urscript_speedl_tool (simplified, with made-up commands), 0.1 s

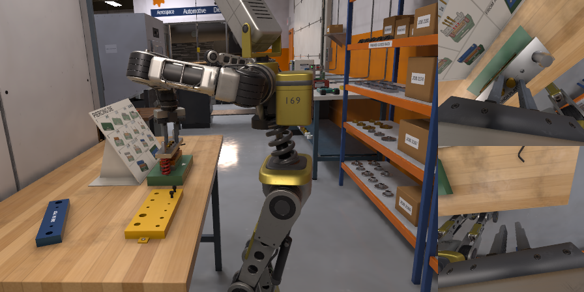R -34 200 1599, 0 100 0, -7 0 100, 18. L -197 297 1257, -1 100 0, 90 1 44, 30. Base. Camera 1283, -1 25 97, 100 4 0

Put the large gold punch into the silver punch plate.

right: speedl(in_tool([0.000, 0.000, 0.000, 0.00, 0.00, 0.00]), a=5)
right: rq_move(212)
left: speedl(in_tool([-0.005, -0.017, -0.106, 0.00, 0.00, 0.00]), a=5)
left: rq_move(186)
set_base([0.000, 0.000, 0.00])
